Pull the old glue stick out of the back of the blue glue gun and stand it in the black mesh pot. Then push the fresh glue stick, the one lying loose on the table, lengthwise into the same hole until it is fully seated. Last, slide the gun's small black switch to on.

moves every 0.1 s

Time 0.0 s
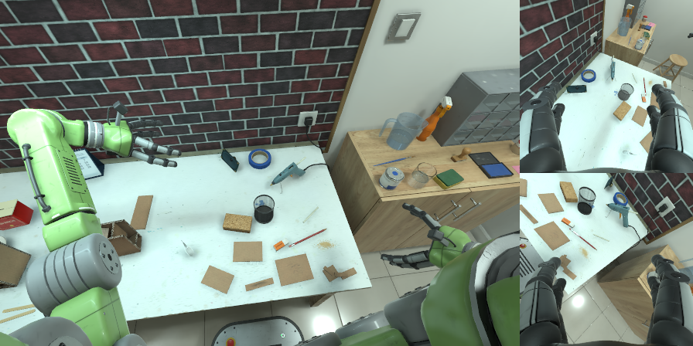C553 R589652306462571559548460578126t518426647i518574647m482574647r482426647e541621245 L431621362572557540553492416126t518574647i518426647m482426647r482574647e423603272

R500500499 L500499499
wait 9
Re501505500 Le500499500
hold
hold
R500499499
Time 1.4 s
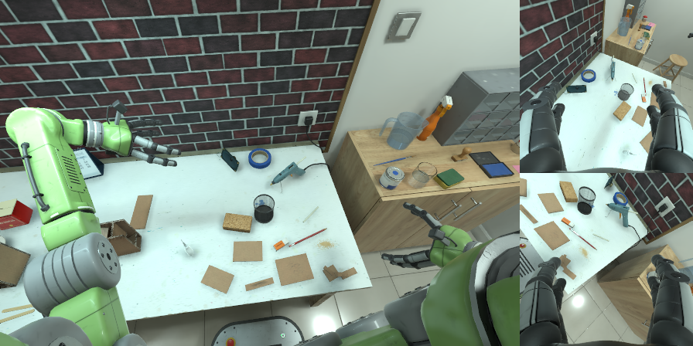C553 R589651306463571559548460578126t518426647i518574647m482574647r482426647e542622245 L431620362572557540553492416126t518574647i518426647m482426647r482574647e423602272

hold
R500500500501500500500t500503500i500498500m500498500r500502500 Lt500497500i500503500m500503500r500497500
R498500503506501501500t500508500i500492500m500492500r500508500 Lt500492500i500509500m500509500r500491500
R497500508513503503500t500512500i500488500m500488500r500512500 Lt500488500i500512500m500512500r500488500
R495499513518504504500t500510500i500489500m500489500r500511500 Lt500490500i500511500m500511500r500489500
R494499516522505504500t500508500i500490500m500490500r500511500 L502500499t500492500i500511500m500511500r500489500
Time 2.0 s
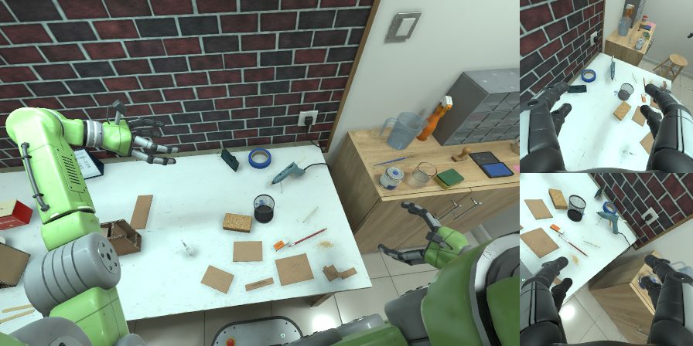C553 R588651309462562569551452571110t518437647i518563647m482563647r482437647e539625244 L431620362572557540553492416111t518563647i518437647m482437647r482563647e423602272

R493500517524506505500t500505500i500489500m500489500r500511500 L506502501t500494500i500511500m500511500r500489500
R493500519525506507500t500505500i500489500m500489500r500511500 L512504503t500495500i500511500m500511500r500489500
R493500521525506509500t500506500i500489500m500489500r500511500 L516506504500500501500t500494500i500511500m500511500r500489500
R493500522524505510500t500507500i500489496m500489496r500511496 L520507505t500493500i500511500m500511500r500489500
R492500523523505513500t500508499i500489491m500489491r500511491 L523507506500500501500t500492500i500511500m500511500r500489500
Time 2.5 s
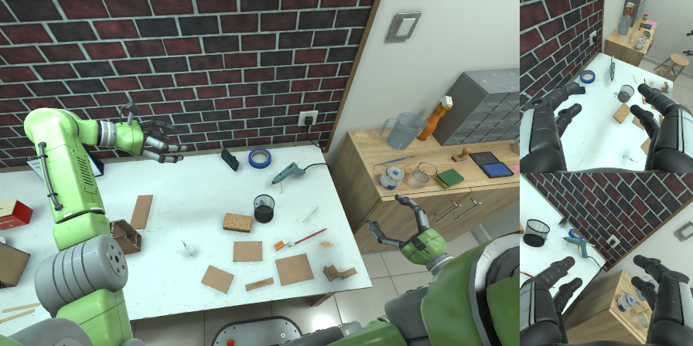C553 R584649323466517593566434536081t518448647i518545646m482545646r482455646e532633242 L438623364571557540553493416081t518552647i518455647m482455647r482545647e426604272

R491499525522505516500t500508499i500488486m500488486r500512485 L525508507500500501500t500491500i500510500m500510500r500490500
R489499528520506519500t500509496i500489488m500489488r500511488 L526509508500500501500t500491500i500505500m500505500r500495500
R487498532518507522500t500509492i500489492m500489492r500510492 L527510508500500501500t500491500i500504500m500504500r500496500
R485497538515508526500t500509489i500490497m500490497r500510498 L527510508500500502500t500496500
R483496543511509528500t500511488i500494499m500494499r500506499 L527510508t500495500
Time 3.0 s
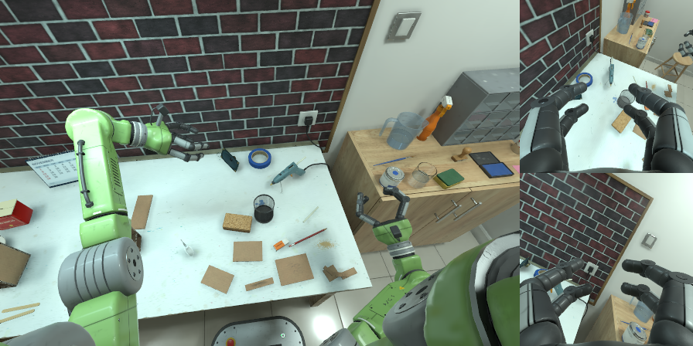C553 R579647340480473594589455506047t518463639i518527631m482527631r482473631e533638238 L452628369570560540553494415059t518539647i518464647m482464647r482536647e432607273

R500499499500500500500t500510492i500495500m500495500r500505500 L500499499t500497499i500505499m500505499r500495499
R507501479t500508496i500495500m500495500r500505500 Lt500491498i500513497m500513497r500487497
Rt500506499 Lt500486497i500519495m500519495r500481495
Rt500505500i500497500m500497500 Lt500485497i500517496m500517496r500483496
Rt500507500 Li500510498m500510498r500490498
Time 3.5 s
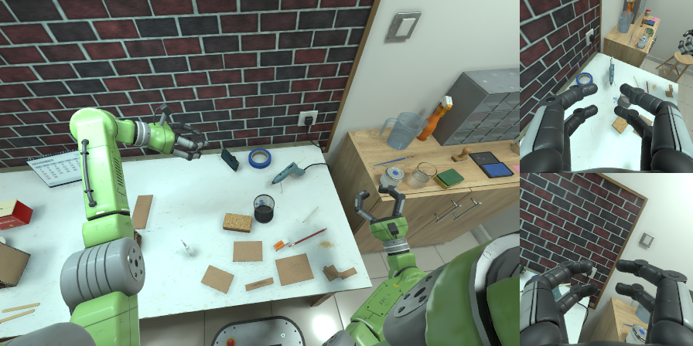C553 R579647340481473594589455506028t518476631i518520631m482520631r482480631e532638238 L452628369570560540553494415026t518524644i518482643m482482643r482518643e432607273

Rt500503499i500497498m500497498r500503498 Lt500508503i500487504m500487504r500513504
Rt500506497i500490495m500490495r500511495 Lt500513503i500482504m500482504r500518504
Rt500501500i500501500m500500501r500500501 Lt500512502i500483503m500483503r500517503
Ri500503502m500503502r500497502 Li500491501m500491501r500509501
hold
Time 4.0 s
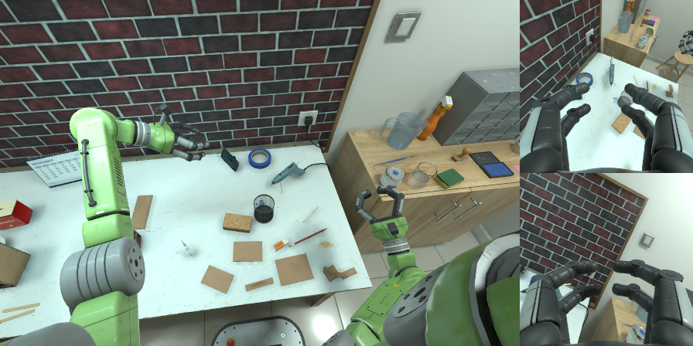C553 R579647340480473594589455506018t518482630i518516629m482515629r482485629e532638238 L451628369570560540553494416050t518533646i518468646m482468646r482532646e432607273

R500499500
R500499511501500502500 L505501500
R500498524501501505500 L511503502
R500497536501501507500 L515505504
R499495544501502509500 L517506505500500501500
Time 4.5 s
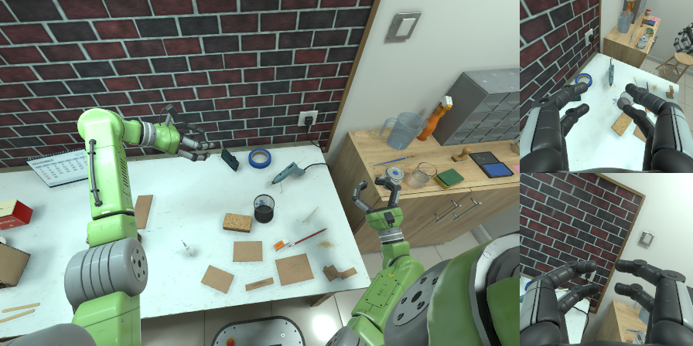C553 R579646347482471594591460505022t518481630i518519631m482519631r482481631e537639240 L454629370570560540553494416053t518535646i518465647m482465647r482535647e433608273

R497494549500504511500 L518506505
R495494551499506513500 L520506505500500501500
R491493551496508514500e511498517 L521508506
R487492551493509516500e507495517 L523508507500500501500
R482492548489510518500e503495516 L524508507500500501500
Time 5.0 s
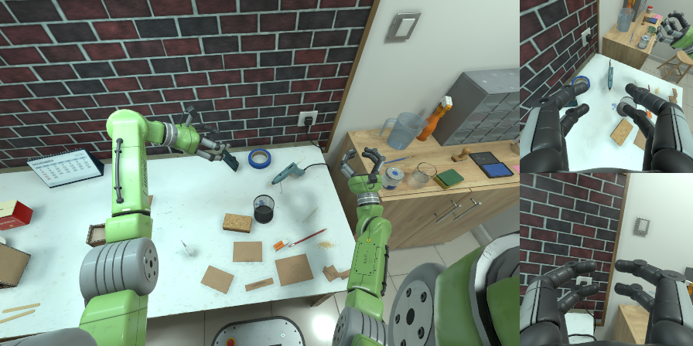C553 R576644374498471596598481496022t518481630i518519631m482519631r482481631e544640249 L465634373569561539553494415053t518535646i518465647m482465647r482535647e437610274

R480492545486511520500e500502516 L524509507500500502500e505501503
R478493537483510519500 L523508506
R477493529481508517500 L522507506500500501500
R478492523480508516500 L523507506500500501500
R481492520479509517500 L524508506500500502500
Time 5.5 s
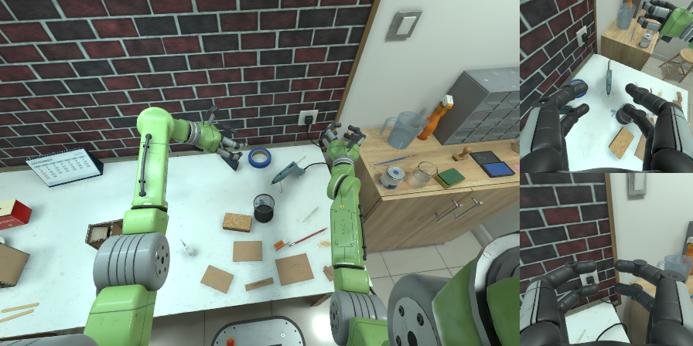C553 R566639397522505597597513477022t518481630i518519631m482519631r482481631e544641259 L479638378567563539553496415053t518535646i518465647m482465647r482535647e442609277

R481493517478508517500 L524508507500500502500
R483493514478507516500 L524508507
R484495511477506516500 L524509507500500502500
R485495509477506517500 L524509507
R487495508478506517500 L523508506500500502500
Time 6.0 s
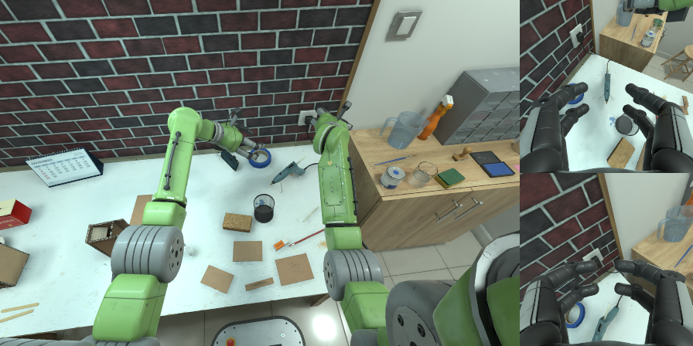C553 R557638404526550583586528456022t518481630i518519631m482519631r482481631e542629278 L493643382565566538553497415053t518535646i518465647m482465647r482535647e448609281

R488495507478505517500 L522507506500500502500
R489496505478504518500 L520506505500500502500
R491496504479504519500 L517506504500500502500
R493496503481504519500 L515505504500500502500
R495496502484504517500 L514503503500500502500
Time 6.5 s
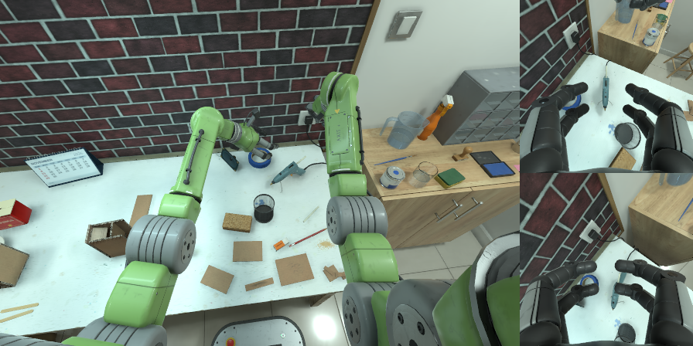C553 R551637407509582556571534438022t518481630i518519631m482519631r482481631e544610299 L503647385562569537553498415053t518535646i518465647m482465647r482535647e452608285

R496497501487503514500 L511503502500500503500
R497497500490502512500 L509502501
R498498499494501508500 L506501500500500501500
L502500499
hold
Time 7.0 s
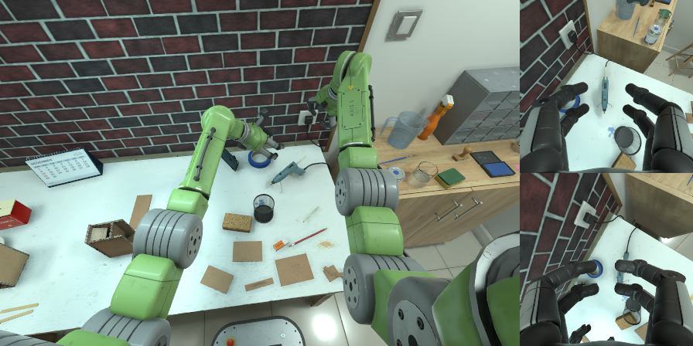C553 R550637408495590542562536430022t518481630i518519631m482519631r482481631e547602307 L507649386560571537553500415053t518535646i518465647m482465647r482535647e455607287

L498499499500500500500
hold
hold
L500499498
R499499498
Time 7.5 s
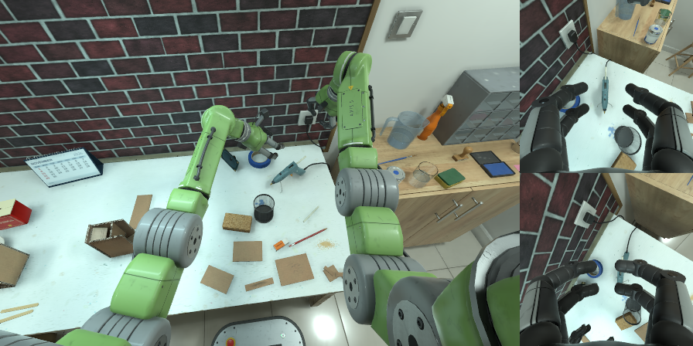C553 R550637408496590542562536430022t518481630i518519631m482519631r482481631e547602307 L507649387560571537553500415053t518535646i518465647m482465647r482535647e455607287

hold
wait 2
R499500498 L499501499
R499505498e500505502 L499505499e500505503
R499511498e500512502 L499511499e500511503
R499517498e500517502 L499517498e500517503
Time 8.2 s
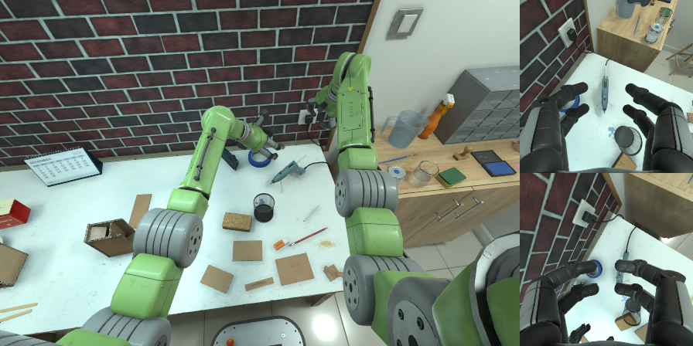C553 R550637407496590542562536430022t518481630i518519631m482519631r482481631e547602307 L507649387560571537553500415053t518535646i518465647m482465647r482535647e455607287

R499521499e500519502 L499521499e500519502
R499524499e500521501 L499524499e500521503
R500522499e500521502 L499522499e500521503
R500520498e500521502 L499521498e500521502
R500519498e500520502 L499520498e500521502
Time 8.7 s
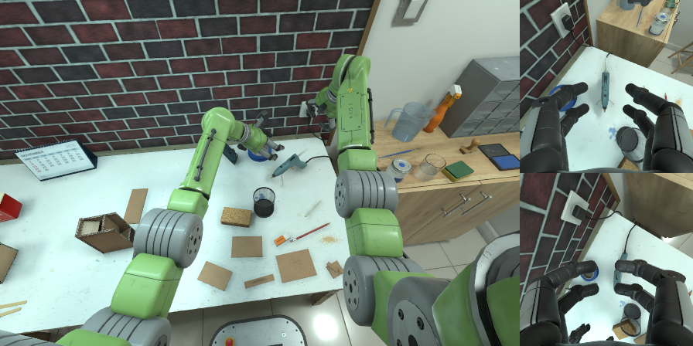C553 R550638407496590542562536430022t518481630i518519631m482519631r482481631e547603306 L507651387560571537553500415053t518535646i518465647m482465647r482535647e455607287

R499520498e500520502 L500520498e500521503
R499518499e500519502 L500518499e500519503
R499519499e500519502 L499518499e500519503
R499518499e500519502 L499518499e500519502
R499519499e500519502 L499519498e500520502
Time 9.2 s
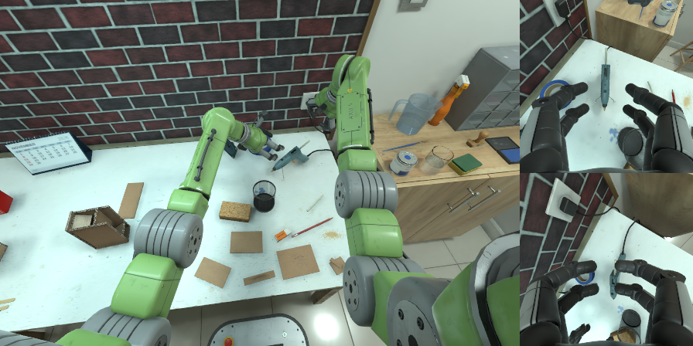C553 R550638407496590542562536430022t518481630i518519631m482519631r482481631e547603306 L507651387560571537553500415053t518535646i518465647m482465647r482535647e455608287

R500518499e500519502 L499519498e500519502
R500519498e500519502 L499519498e500519503
R499517498e500518502 L500518499e500518503
R499518498e500518502 L500518499e500518503
R499517499e500518502 L499517499e500518503
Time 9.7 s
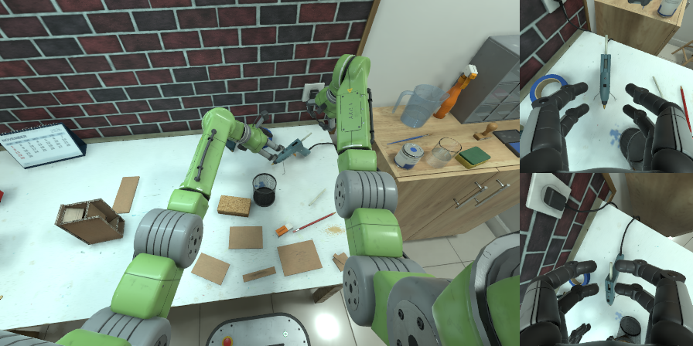C553 R550638407496590543562536430022t518481630i518519631m482519631r482481631e547604306 L507651387560571537553500415053t518535646i518465647m482465647r482535647e455609287

R500518499e500518502 L499517499e500519502
R499517499e500518502 L499516499e500518502
R499513498e500516502 L500513498e500517502
R499507498e500510502 L500508498e500511502
Le500505503
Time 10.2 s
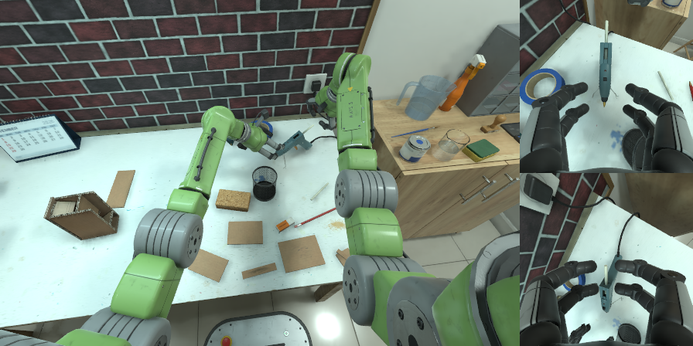C553 R550637407496590542562536430022t518481630i518519631m482519631r482481631e547603306 L507649387560571537553500415053t518535646i518465647m482465647r482535647e455607287

hold
hold
hold
R499505503 L497505499502500498500
R498510506500501500500 L496510499503500495500
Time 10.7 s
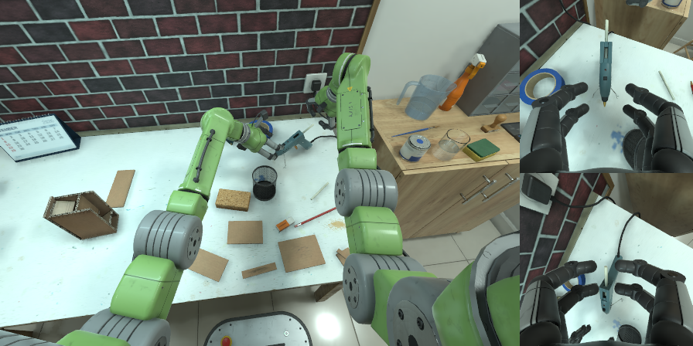C553 R549639409496591542562536430022t518481630i518519631m482519631r482481631e547602307 L507651387561569538552500415053t518535646i518465647m482465647r482535647e455608287

R497508504 L496512499504500494500
R498502500 L496509499504500495500
L497505498502500497500
hold
hold
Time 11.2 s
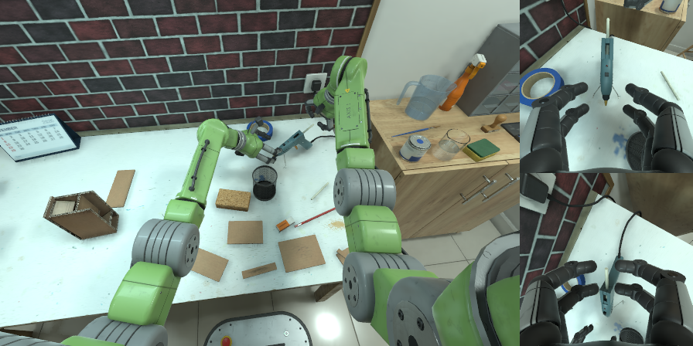C553 R549640409496590542561536430022t518481630i518519631m482519631r482481631e547603308 L506654387565564540552500415053t518535646i518465647m482465647r482535647e453613285

hold
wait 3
L500498498
hold
hold
hold
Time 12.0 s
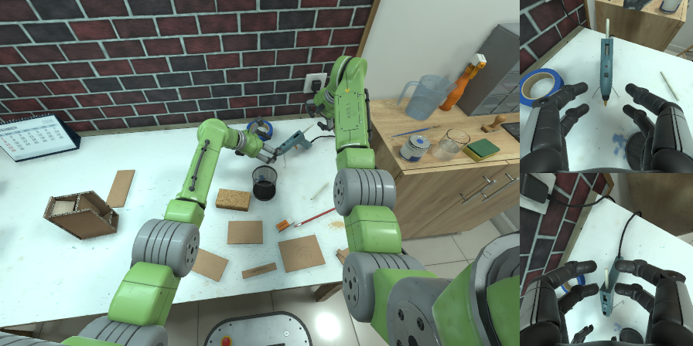C553 R549640409496590542561536430022t518481630i518519631m482519631r482481631e547603308 L506654387565564540552500415053t518535646i518465647m482465647r482535647e453613285

R499504501 L506507503t500495500i500505500m500505500r500495500
R499509504 L514514508
R499513506 L518517510t500495500i500505500m500505500r500495500
R499514506 L517517510t500495500i500505500m500505500r500495500
R499513505 L514514508t500495500i500505500m500505500r500495500
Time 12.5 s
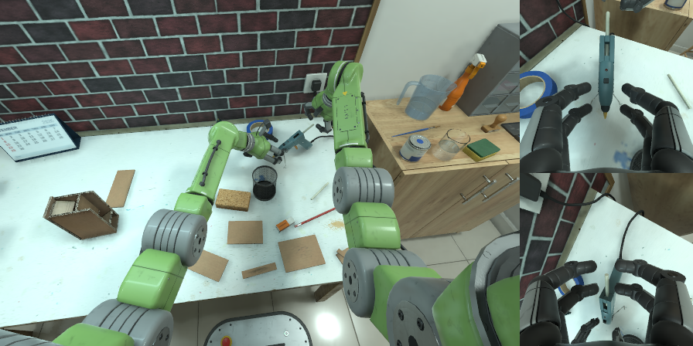C553 R549645412496591542562536430022t518481630i518519631m482519631r482481631e547604309 L513661391566564540552500415042t518528646i518471647m482471647r482529647e456612290

R499511504 L510509505t500496500i500505500m500505500r500495500
R499508503 L504504502t500496500i500505500m500505500r500495500
R498507502 L501500499t500496500i500505500m500505500r500495500
R498506501 Lt500496500i500505500m500505500r500495500
R499504501 Lt500496500i500505500m500505500r500495500
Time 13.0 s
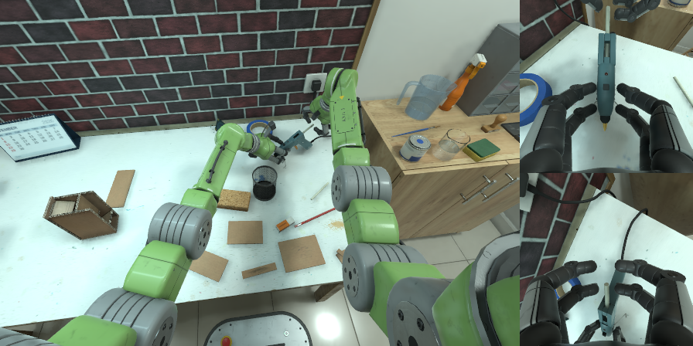C553 R549650414496591542562536430022t518481630i518519631m482519631r482481631e547604311 L516663393565564540552500415029t518522646i518478647m482478647r482522647e458612292

Lt500496500i500505500m500505500r500495500
Lt500496500i500506500m500505500r500494500
Lt500501500i500501500m500506500r500494500
Lt500499500i500503499m500502500r500498500
Lt500489496i500516493m500514494r500486494
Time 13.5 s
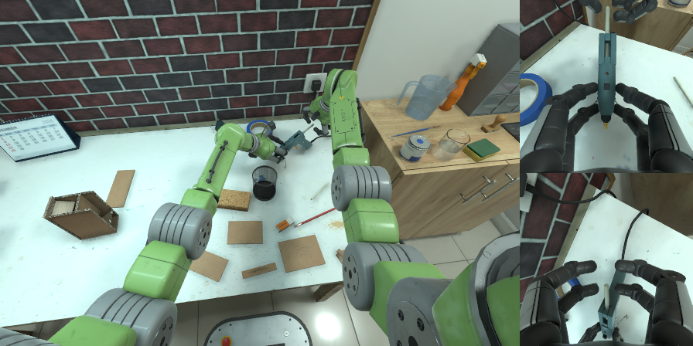C553 R549651415496590543561536430022t518481630i518519631m482519631r482481631e547604311 L516663393565564540552500415023t518520647i518481648m482483648r482517648e458612292

Lt500482493i500527488m500524488r500475488
Lt500482492i500527487m500525487r500474487
L499499499i500526488m500524488r500475488
hold
hold
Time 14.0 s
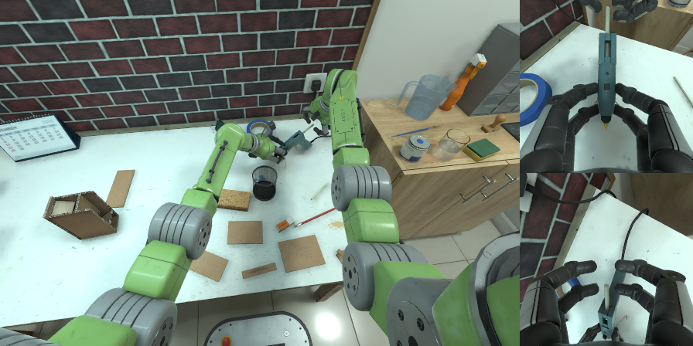C553 R549651415496590542561536430022t518481630i518519631m482519631r482481631e547604311 L516663393566564540552500415019t519518646i518483646m482485646r482515646e458612292

hold
hold
hold
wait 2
R499500499t500503500i500498500m500498500r500502500
R499501499500499500500t500506500i500495500m500495500r500505500
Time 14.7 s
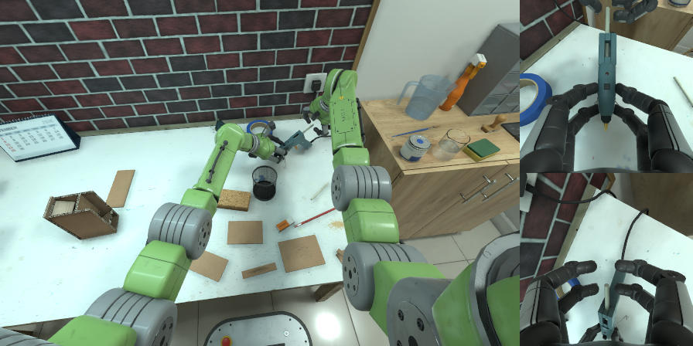C553 R549651415496590542561536430021t518481630i518519631m482519631r482482631e547604311 L516663393566564540552500415019t519518646i518483646m482485646r482515646e458612292

R499501499r500505500
Rt500504500i500495500m500495500r500505500
Rt500503500i500495500m500495500r500505500
Rt500503500i500495500m500495500r500505500
Rt500503500i500495500m500495500r500505500
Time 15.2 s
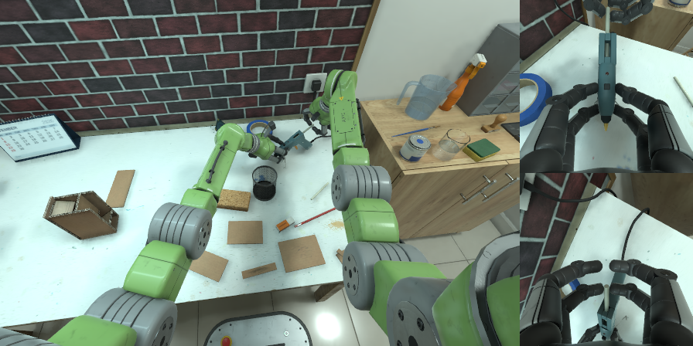C553 R549652415495590542562536430006t518488631i518511631m482511631r482489631e547605311 L516663393566564540552500415019t519518646i518483646m482485646r482515646e458612292

Rt500504500i500495500m500495500r500505500
Rt500504500i500495500m500500499r500500499
Rt500504500i500496500m500501499r500500499
Rt500502500i500499500m500498499r500502499
Rt500501498i500497497m500494497r500506497
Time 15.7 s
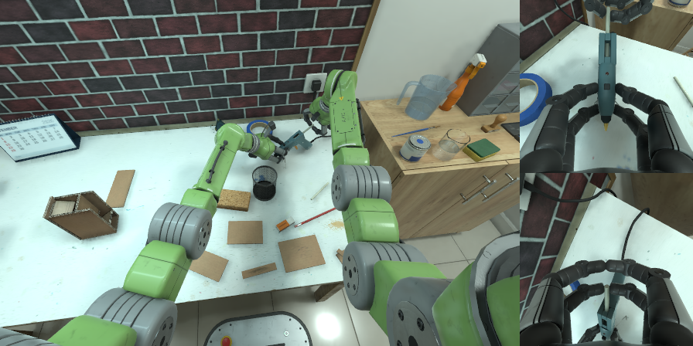C553 R549652415495590542562536430000t518493631i518506631m482511631r482490631e547605311 L516663393566564540552500415019t519518646i518483646m482485646r482515646e458612292

R500498499i500497497m500494498r500505498
R504496501r500505498
R509494504
R514491508m500496498
R517489510t500501500i500498499
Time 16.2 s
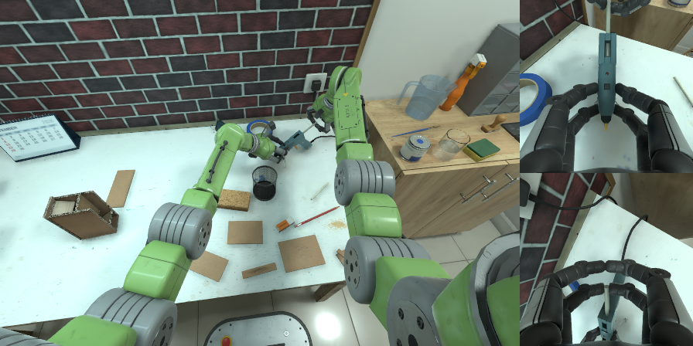C553 R552650417495591542562536430000t518492630i518505630m482509631r482491631e549602314 L516663393566564540552500415019t519518646i518483646m482485646r482515646e458612292

R518488511
R518488509
R512484497502498499500
R504480483505496498500
R490479471509492496500
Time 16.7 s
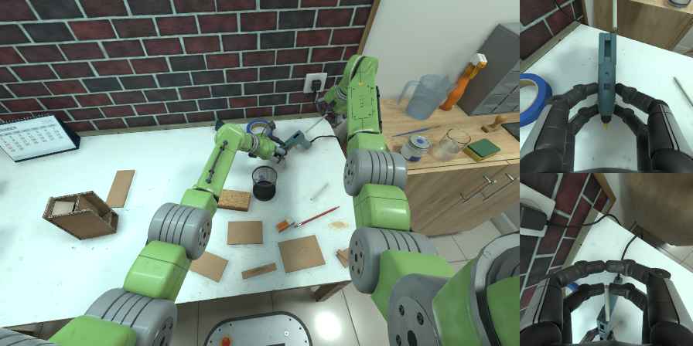C553 R560644419495590544564537432000t518492630i518506630m482509631r482491631e552599313 L516663392566564540552500415019t519518646i518483646m482485646r482515646e458612292

R478480463512488494500
R470482459514486493500 Lm500523489
R467483458515485492500
R465484458515485492500
R464485458515485491500
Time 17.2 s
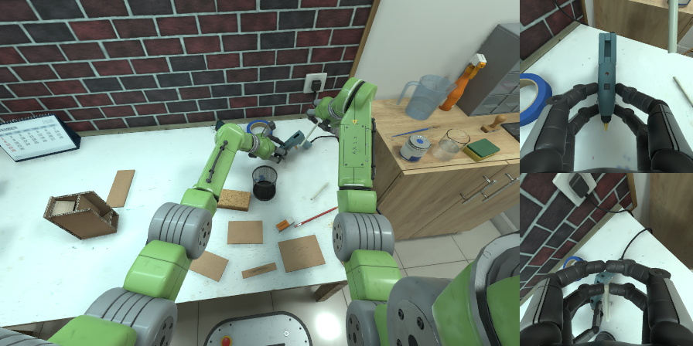C553 R545633398493575565583541462000t518492630i518506630m482509631r482491631e545618287 L516663393566564540552500415019t519518646i518483646m482485646r482515646e458611293

R462487459516485490500
R459488461517485490500
R457491464518486488500
R455493467518488487500
R453495468518488487500
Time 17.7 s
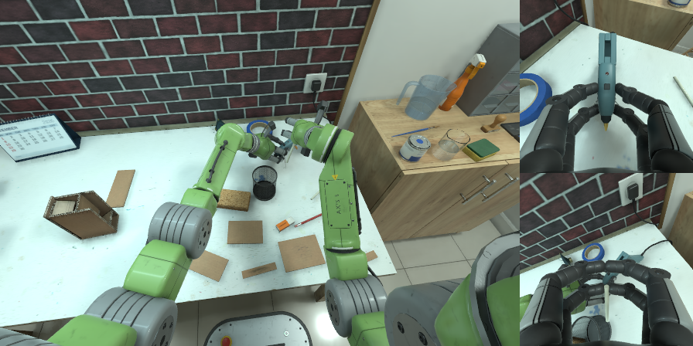C553 R524627379488554583596527496000t518492630i518506630m482509631r482491631e541630260 L516663393566564540552500415019t519518646i518483646m482485646r482515646e458611293

R453496470518489487500
R458496473518490487500
R463496477516491489500
R471498482512493492500
R478499486509494494500
